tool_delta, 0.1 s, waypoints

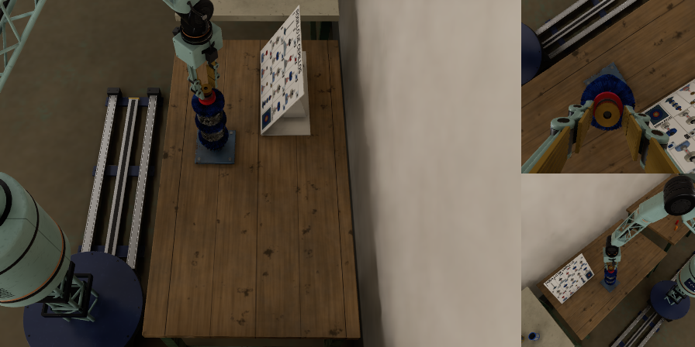R -190 1334 1031, 0 100 0, 66 0 75, 48. Base. Camera 1712, -1 88 47, 100 1 0

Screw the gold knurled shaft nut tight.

R500500500500500442500 B500500500
